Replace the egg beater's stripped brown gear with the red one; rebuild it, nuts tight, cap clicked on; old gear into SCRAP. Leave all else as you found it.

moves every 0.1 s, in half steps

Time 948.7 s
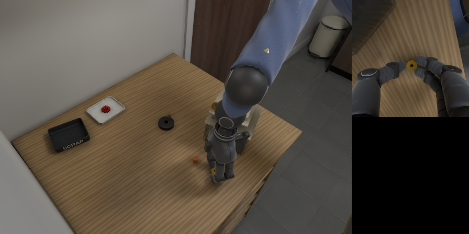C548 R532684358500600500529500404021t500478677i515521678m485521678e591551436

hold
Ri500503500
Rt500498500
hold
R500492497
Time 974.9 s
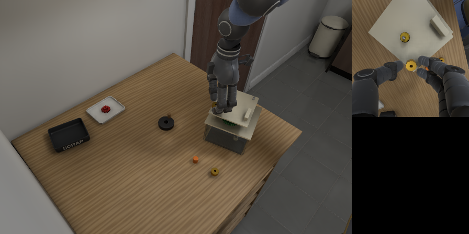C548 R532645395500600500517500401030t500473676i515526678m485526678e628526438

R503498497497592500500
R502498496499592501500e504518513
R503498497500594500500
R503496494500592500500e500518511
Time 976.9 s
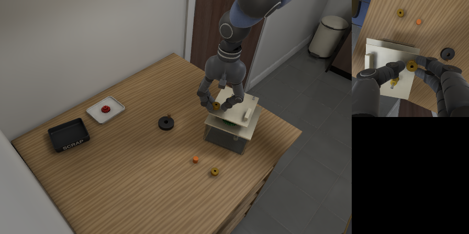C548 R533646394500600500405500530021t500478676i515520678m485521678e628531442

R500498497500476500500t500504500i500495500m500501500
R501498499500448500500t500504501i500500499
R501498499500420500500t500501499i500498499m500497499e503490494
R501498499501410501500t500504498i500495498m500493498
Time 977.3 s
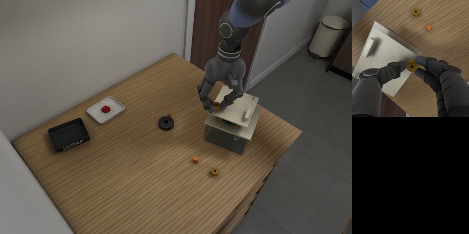C548 R533646395500600499401500484017t500480677i515519678m485520678e628529440

R499496499503406500500t500507496i500492497m500490497e500488492
R500498500501406499500m500492498e499488490
R499496499500410500500i500493498
R499496499500412500500e500504503
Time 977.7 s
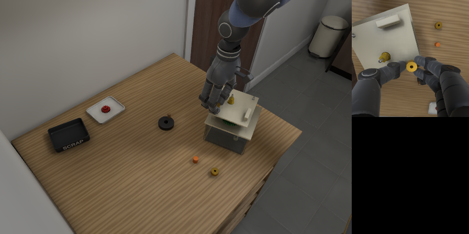C548 R532646395500600499434499425015t500480676i515517678m485518678e628526438

R500498500501412499500
R499496499503410500500i500494498
R497496497501406501500e500488492
R499498496500404500500
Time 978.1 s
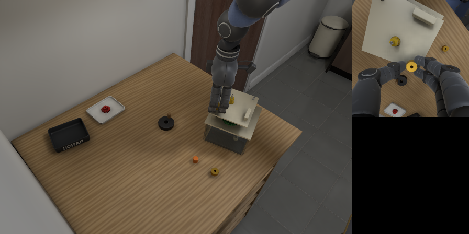C548 R532646396500600499498500400015t500480676i515517678m485518678e628525437

R499496496501402499500e496484487
R497496497503402500500
R499498496501402501500e500482486
R499498496500402500500
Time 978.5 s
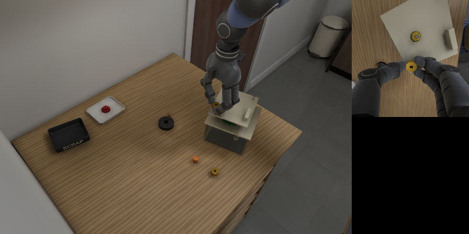C548 R532646395500600500566500425015t500480676i515517678m485518678e627521434

R499496496501402499500
R497498494501404501500e499484487
R499498493501402501500
R500496494500404500500e500484486
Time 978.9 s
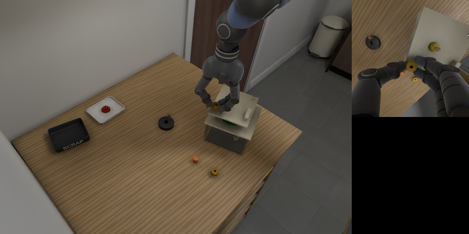C548 R531646395500600500599500489015t500480676i515517678m485518678e627516431

R500498494500404500500
R500498494501402501500
R502498493501404501500e500484486
R502498493500404500500
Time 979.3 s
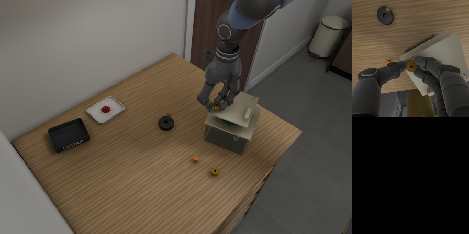C548 R531646394500600500581500558015t500480676i515517678m485518678e627512427

R503498494501404499500e501484483
R503498494500402500500
R503498494500404500500e503484486
R503498494500402500500
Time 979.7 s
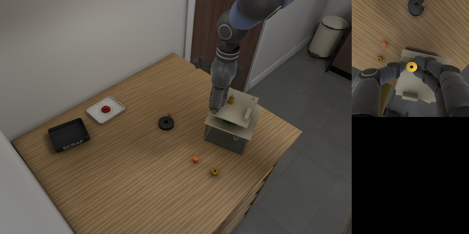C548 R532646394500600500521500598015t500480676i515517678m485518678e627508423

R504498496500404500500
R504498496500404500500e502484484
R504496496500432500500e502492493
R502494496500472500500e502508511
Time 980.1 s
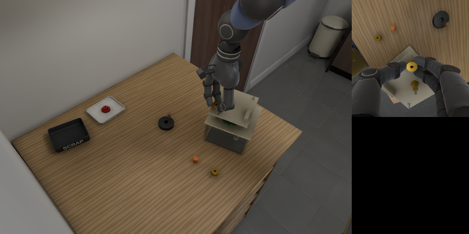C548 R532646394500600500466500594015t500481676i515517678m485518678e627505419

hold
R502496496
Rt500505498i500496499m500495498
hold
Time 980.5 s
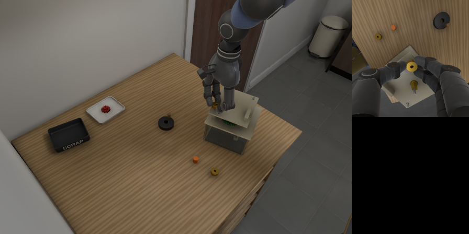C548 R532646394500600500463500593015t500481676i515518678m485519678e628505420

Rt500506498i500495499m500494498
R502488496t500507498i500494498m500493498e505510511
R502476496e509512516
R490472498500506500500t500506498e505518520
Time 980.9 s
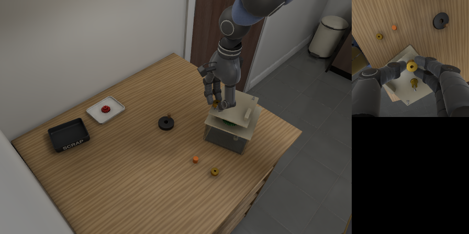C548 R532643394500600500464500593015t500481676i515518678m485518678e629506422

R475472499500512500500m500494498e490518515
R450488503501526499500t500504499i500496499m500496499
R425508505501542499500m500495498
R418538506500556500500t500505498i500495499
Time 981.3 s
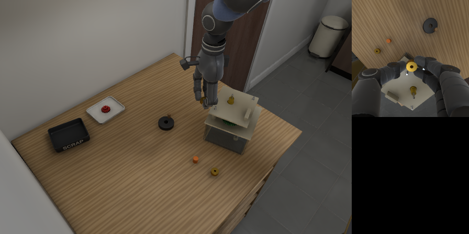C548 R519643395500600500487500599016t500480676i515518678m485518678e621510422

R426562506501566501500t500507497i500495498
R445586505501572501500m500494498
R460600502500576503500e434580532
R475608499500576503500e445584535
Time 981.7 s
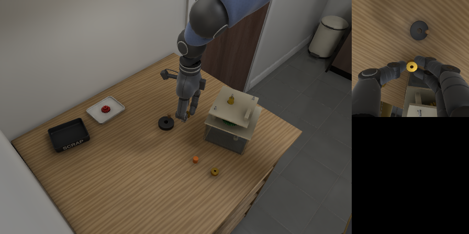C548 R508663397501600500541500591015t500481676i515517678m485518678e604525427

R484606498501566501500e455584534
R493588498501548501500e467572529
R497564497501530501500e480552522
R500540497500516503500e488534514
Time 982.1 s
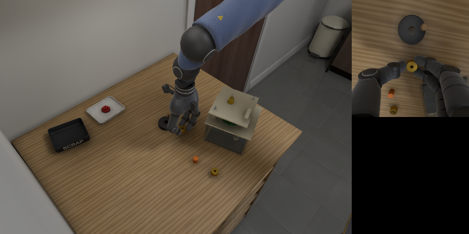C548 R506681397501600500568500573015t500481676i515517678m485518678e596539432

R502526496t500506498m500495498e493522510
R503512497501500501500t500505498i500496499e494514505
Rt500504499i500497499m500496499
hold
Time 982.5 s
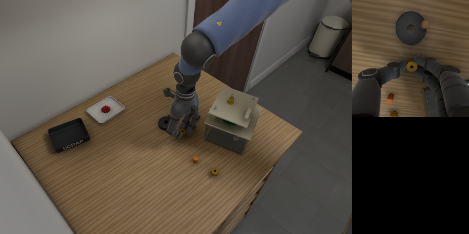C548 R507684397500600500569500573016t500480676i515518678m485518678e595542433

hold
Rt500503499i500498499m500497499
Rt500501500i500499500m500499500
Rt500499500i500501500m500501500
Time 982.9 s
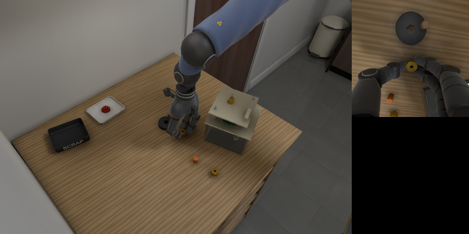C548 R507684397500600500569500573017t500479677i515518678m485519678e595542433

Rt500498500i500503500m500503500
Rt500496500i500504500m500504500
Rt500495500i500507500m500506500
hold
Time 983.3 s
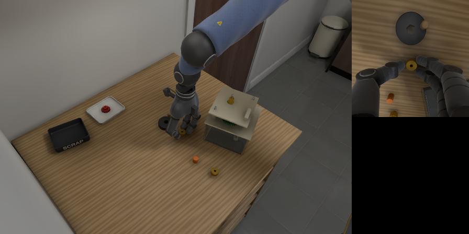C548 R507684397500600500569500573026t500475677i515523678m485523678e595541433

Ri500504500
hold
hold
R500494497
R500480497
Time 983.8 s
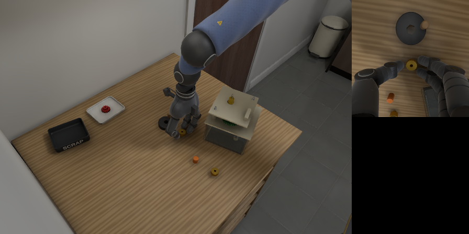C548 R507683397500600500569500573030t500474677i515526678m485526678e595541433

R500460497500504500500
R503434497500516500500
R507410496500528500500
R514392495500540500500e541454491
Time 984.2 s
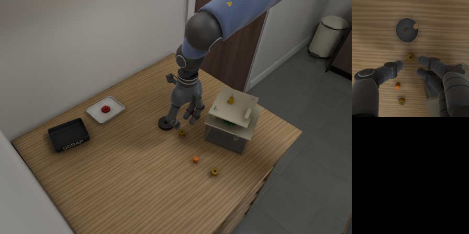C548 R508667396499600500579501561030t500474677i515526678m485526678e601535433

R521388494500550500500e546452490
R534392490500556497500e551458496
R547406489499556499500e556468505
R561424486499554499500e563476512
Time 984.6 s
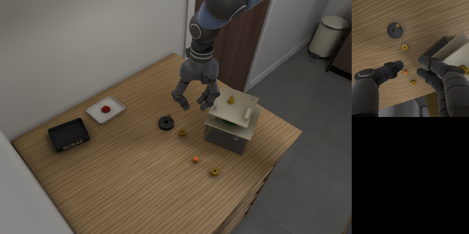C548 R516645395499600500597501524030t500474677i515526678m485526678e613525432

R574444485499554499500e567484516
R588464483500556497500
R600482480500554497500
R608492478499554499500e584510531
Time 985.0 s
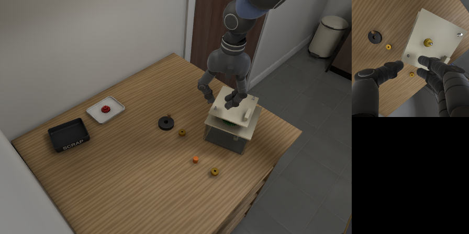C548 R533639392499600501599501488030t500474677i515526678m485526678e630523436

R610500476499552499500e584512528
R600504480499542499500e573514522
R580508483500530497500
R547512489499516496500
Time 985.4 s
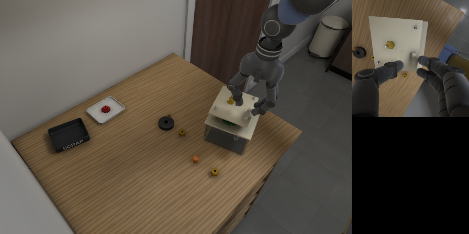C548 R555640388499600501590501456030t500474677i515526678m485526678e646525441

R519514494497506497500
R506508495499502499500
hold
hold
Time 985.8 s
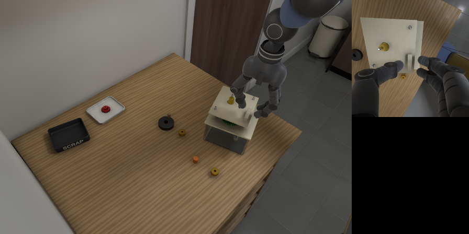C548 R557641388500600500589500454030t500474677i515526678m485526678e647526442

hold
R497510497t500501500i500499500m500499500
R494522497500498500500t500505499i500496499m500495499
R497526497t500503500i500496500m500496500
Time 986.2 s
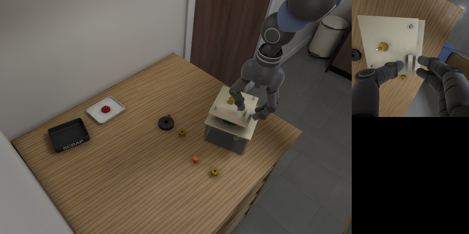C548 R556645388500600500589500455026t500476676i515524678m485523678e646527443

R500520497t500505499i500495499m500495499
R502510496t500511496i500491497m500491497
Rt500500501i500499500m500499500
R500498497t500497501m500502501
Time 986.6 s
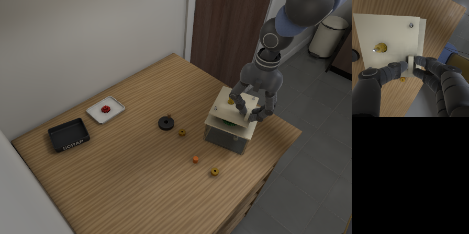C548 R556647388500600500589500455014t500481675i515518677m485518677e645529444

Ri500504502
hold
hold
Rt500504500i500495500m500495500
hold
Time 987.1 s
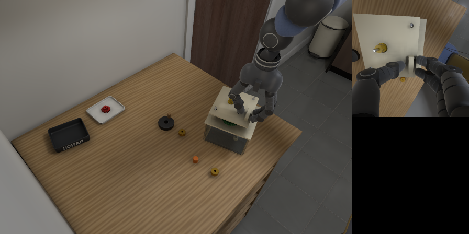C548 R556647388500600500589500455021t500478676i515521678m485521678e645529444

Rt500504500i500495500m500495500
Rt500504500i500495500m500495500
Rt500504500i500495500m500495500
Rt500504500i500495500m500494500
